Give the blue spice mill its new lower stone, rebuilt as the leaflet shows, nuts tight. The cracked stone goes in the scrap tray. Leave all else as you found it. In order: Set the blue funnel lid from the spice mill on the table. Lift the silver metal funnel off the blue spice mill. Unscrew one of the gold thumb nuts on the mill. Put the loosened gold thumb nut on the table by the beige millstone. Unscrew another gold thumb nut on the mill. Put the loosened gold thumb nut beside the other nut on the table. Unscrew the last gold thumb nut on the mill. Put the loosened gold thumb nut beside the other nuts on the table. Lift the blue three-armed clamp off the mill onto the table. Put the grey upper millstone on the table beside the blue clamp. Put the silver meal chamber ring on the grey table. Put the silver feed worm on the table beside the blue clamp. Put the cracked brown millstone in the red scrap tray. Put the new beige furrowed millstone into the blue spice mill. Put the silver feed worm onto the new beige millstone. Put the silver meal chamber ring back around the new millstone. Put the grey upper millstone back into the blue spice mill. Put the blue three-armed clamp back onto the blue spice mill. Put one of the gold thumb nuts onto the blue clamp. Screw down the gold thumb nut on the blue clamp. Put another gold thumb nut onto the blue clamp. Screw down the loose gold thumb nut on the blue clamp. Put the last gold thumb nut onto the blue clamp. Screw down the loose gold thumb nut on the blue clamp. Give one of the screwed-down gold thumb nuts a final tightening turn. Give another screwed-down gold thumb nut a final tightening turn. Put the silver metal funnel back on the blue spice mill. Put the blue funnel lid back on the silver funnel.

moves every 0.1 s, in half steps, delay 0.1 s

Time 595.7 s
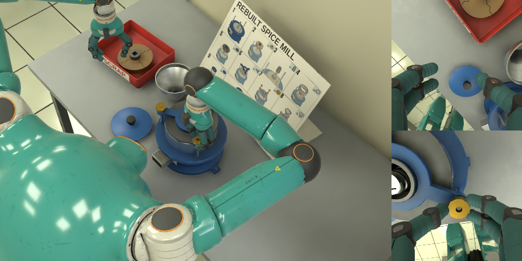C555 R501797456500600500557500418021t500482645i512520646m488520646e555744404 L439789526500600500600500508049t500534645i512468647m488468646e369713504

R502500498500544500500
R502500498500574500500
R502500498500598498500
R500500498500608498500
R500500498500612500500
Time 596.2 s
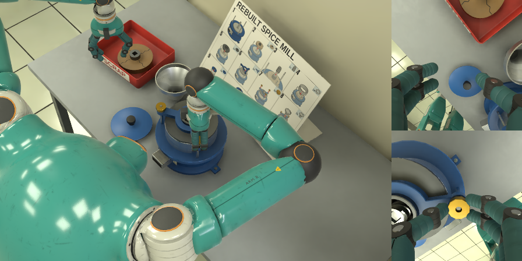C555 R501797456500600500497500400021t500482645i512519646m488519646e555744404 L439789526500600500600500508049t500534645i512468647m488468646e369713504

R500500498500610500500
R500500498500610500500e500494500
R498500498500610500500
R498500498500610500500
R498500498500612500500
